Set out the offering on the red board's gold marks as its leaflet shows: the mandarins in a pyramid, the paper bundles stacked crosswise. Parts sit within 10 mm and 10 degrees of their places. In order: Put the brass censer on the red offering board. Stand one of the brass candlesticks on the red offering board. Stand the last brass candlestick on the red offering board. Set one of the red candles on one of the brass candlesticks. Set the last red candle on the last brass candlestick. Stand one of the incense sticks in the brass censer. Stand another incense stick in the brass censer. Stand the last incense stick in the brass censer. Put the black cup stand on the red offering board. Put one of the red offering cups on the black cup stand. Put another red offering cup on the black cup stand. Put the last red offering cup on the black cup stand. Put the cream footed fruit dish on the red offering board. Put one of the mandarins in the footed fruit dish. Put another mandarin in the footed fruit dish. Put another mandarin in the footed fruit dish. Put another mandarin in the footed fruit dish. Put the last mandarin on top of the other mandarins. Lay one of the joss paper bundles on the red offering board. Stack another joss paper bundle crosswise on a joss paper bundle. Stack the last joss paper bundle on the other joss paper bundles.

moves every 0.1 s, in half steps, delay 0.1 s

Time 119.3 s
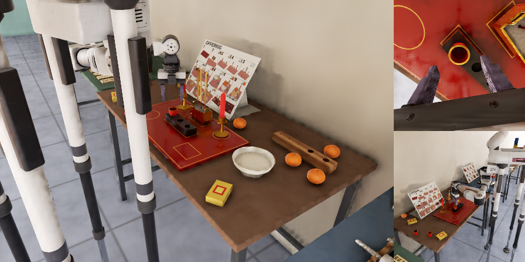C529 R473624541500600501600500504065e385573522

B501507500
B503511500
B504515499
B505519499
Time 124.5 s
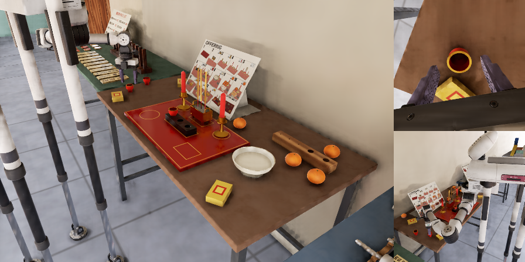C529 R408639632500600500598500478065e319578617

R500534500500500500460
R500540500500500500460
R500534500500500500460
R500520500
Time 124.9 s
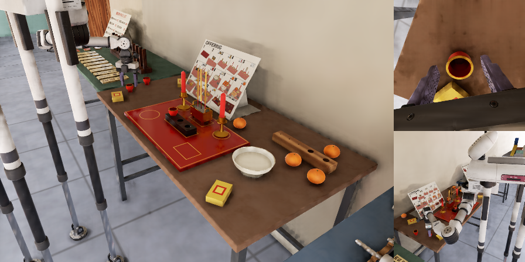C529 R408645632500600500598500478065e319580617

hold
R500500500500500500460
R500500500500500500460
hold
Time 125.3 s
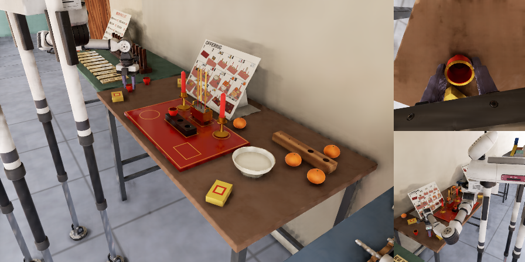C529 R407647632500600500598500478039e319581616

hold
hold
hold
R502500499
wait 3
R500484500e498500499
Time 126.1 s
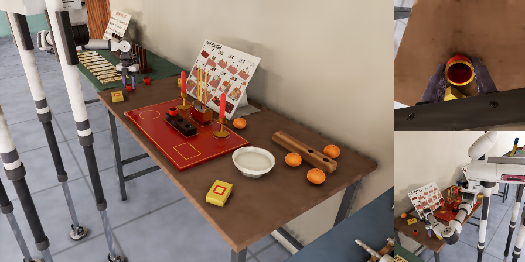C529 R408647632500600500598500478039e319581617

R503466497
R512452482500506500500
R526446466500514500500
R541444445500526500500
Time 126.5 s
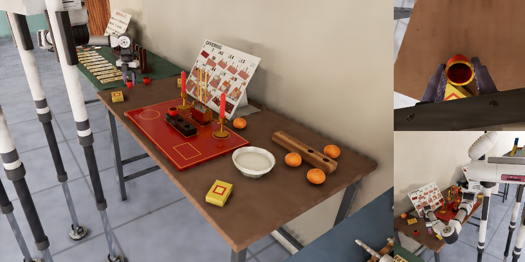C529 R409640630500600500597500476039e320580617

R553448429500534500500
R559454421500538500500
R560460419498538501500e574494550
R562464416498538501500e589498550
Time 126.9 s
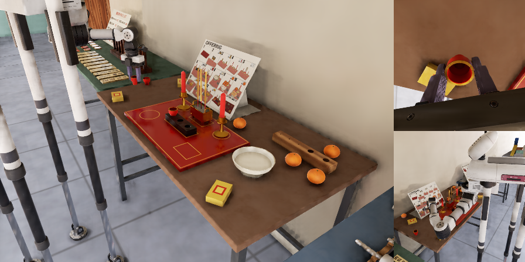C529 R420629615500600501588500453039e329575626

R562466416498538501500
R562468416500538500500
R563472414500538500500
R563478414499538498500
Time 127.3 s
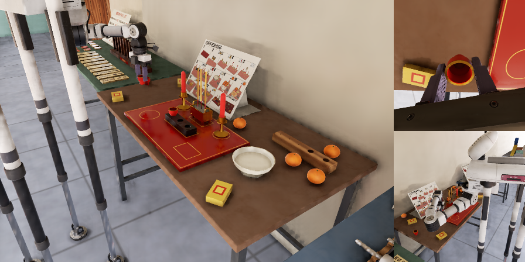C529 R433622597500600501572500430039e350573636

R563482414498538499500
R565486413498540501500e638500509
R565490413500540500500
R564496411500538500500
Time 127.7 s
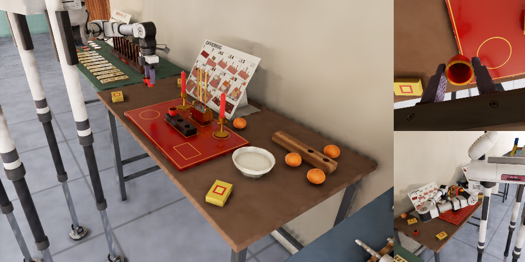C529 R447619578500600500549500413039e378571640

R564500411499538498500
R564504411498538499500
R565508413498538499500
R565512413500538500500e614506449
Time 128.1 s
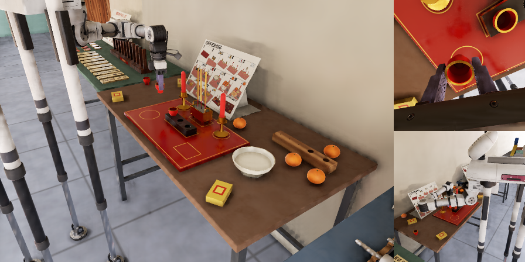C529 R460619559500600500523500403039e407570635

R563516414500538500500e608508441
R563520414499538498500e597508437
R564524416499538498500
R559534421499534498500
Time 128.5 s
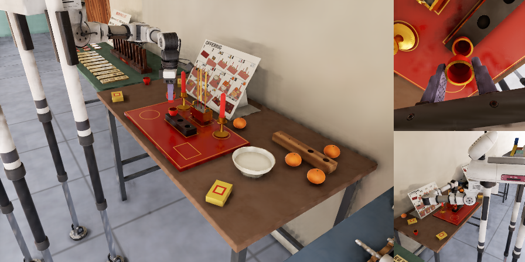C529 R473622541500600500495500400039e430571622

R550542434499528498500
R530546458499516498500
R514540484
R504524499
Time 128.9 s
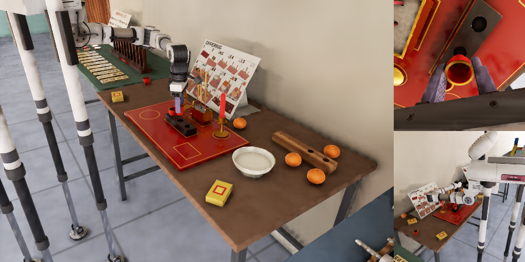C529 R482631529500600500479500402039e443573610

R501508502498500501500
hold
hold
R500510500
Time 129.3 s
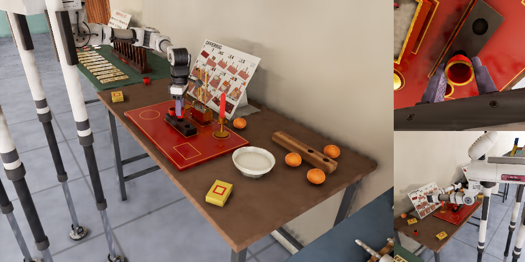C529 R482633529500600499479499402039e442575610

R502518499
R501518498
R500512500
R500512500
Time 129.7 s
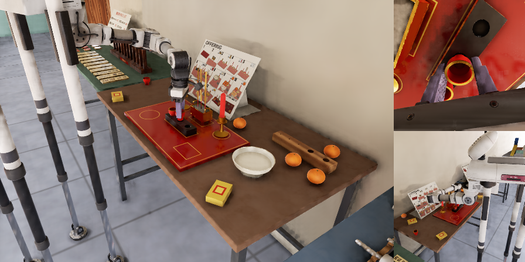C529 R482636529500600499479499402039e442576610

R500514500
R500514500
R500514500
hold
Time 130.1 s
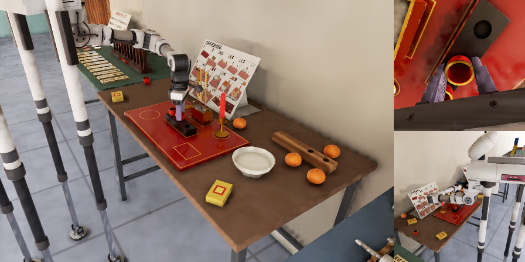C529 R482639529500600500479499402039e442578610

hold
hold
R500502500500500500513
hold
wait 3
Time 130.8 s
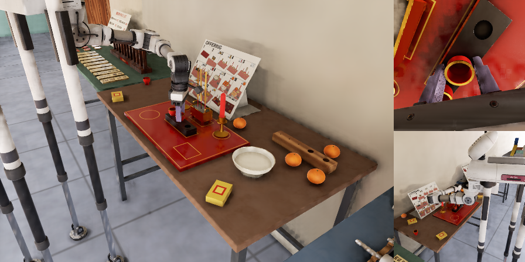C529 R482639529500600500479500402050e442578609

hold
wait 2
R500480500
R499460502
R493446519e490478517
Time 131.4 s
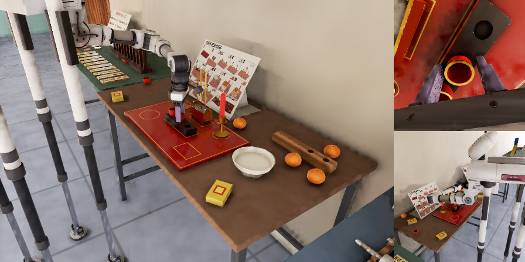C529 R482638529500600499479499402052e442577610

R484444538500500500512e474480532
R472448564
R464458585
R459468597
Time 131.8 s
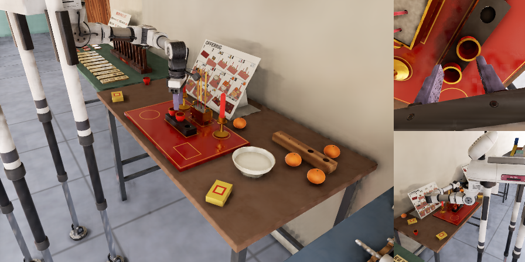C529 R479627536500600499479499402052e437573616

R457474599
R457478599
R455480600e396490552
R455482600e395494542
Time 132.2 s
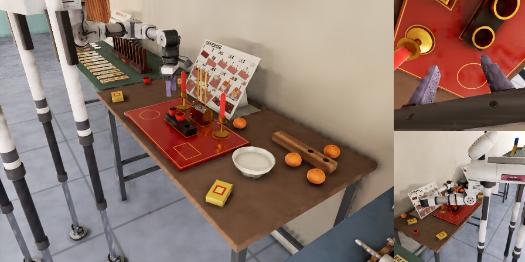C529 R470621557500600499479499402064e418569630

R458484601e390492537
R456488602e391492527
R456492602e389494521
R456496602e393498511
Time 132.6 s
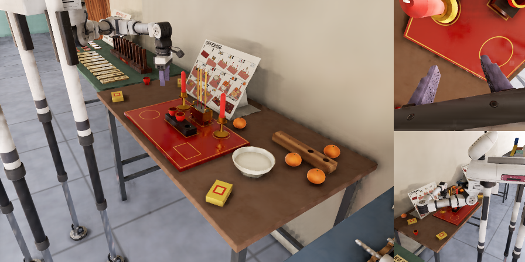C529 R461618578500600499479499402064e395567639

R456500602
R456506602
R458510601
R457514599
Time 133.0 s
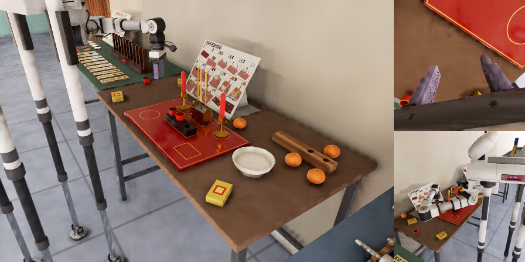C529 R452618600500600499479499402064e372567641

R457518599
R455520600
R457522599e437508482
R457526599e445510482
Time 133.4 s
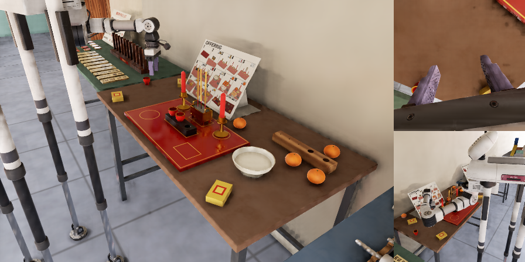C529 R443621621500600499479499402064e355567638

R457530599e451512483
R459532597
R460534594
R461540590
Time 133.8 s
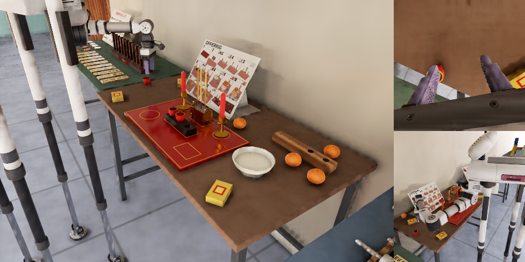C529 R434627642500600499479499402064e345570635

R465546581
R476546555
R487540529
R496524509
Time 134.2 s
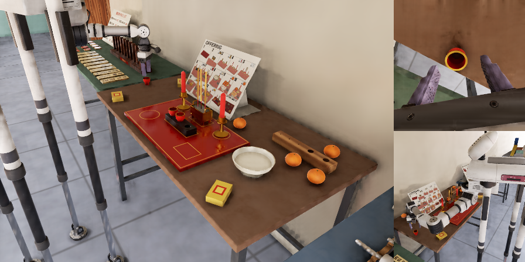C529 R427636658500600499479499402064e341572633

hold
hold
hold
hold
R500516500
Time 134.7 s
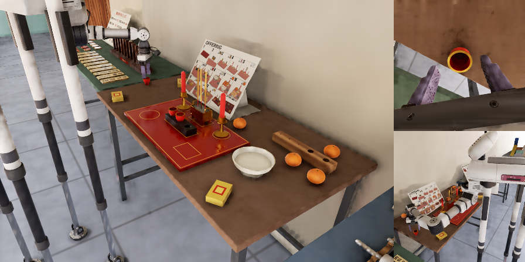C529 R427639660500600500479500402064e341573633

R500534500500500500460
R500542500500500500460
R500534500500500500460e501520496
R500520500e501518496
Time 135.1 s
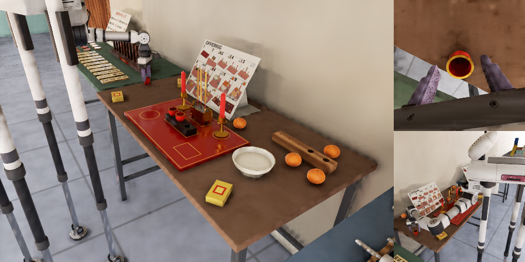C529 R427645660500600500479500402064e342576632

hold
R500500500500500500460
R500500500500500500490
R500500500500500500490
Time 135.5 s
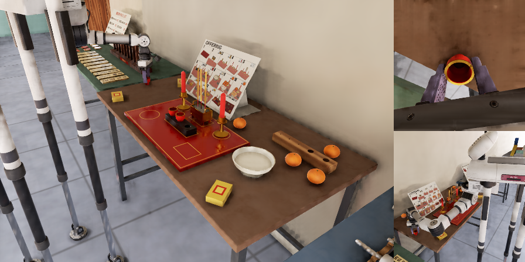C529 R427647660500600500479500402038e342578632

R500500500500500500490
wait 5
R500484500
R503466495
R511452478
R520446459
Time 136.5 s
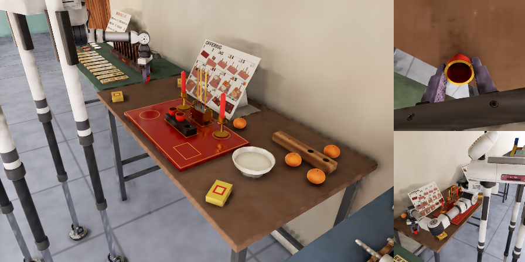C529 R427643659500600500479500402038e342576632

R529448434
R538452414
R544460405
R545464402e537498514
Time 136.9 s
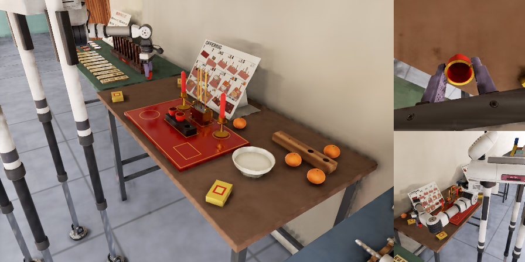C529 R434632644500600500479500402038e344572634

R545468400
R545470400
R545470400
R545470400
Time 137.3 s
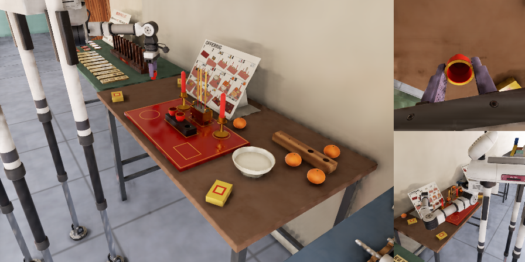C529 R443625623500600500479500402038e353571637

R547474400
R547476400500500500500e591500512
R546480398
R546484398
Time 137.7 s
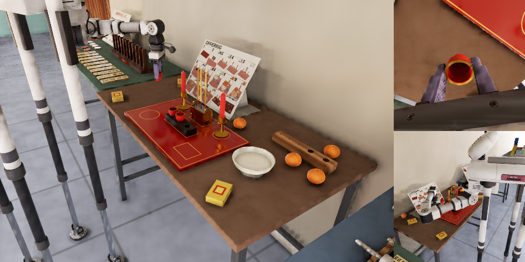C529 R453620601500600500479500402038e369569640

R546488398
R546492398
R547496395
R547500395e615506472
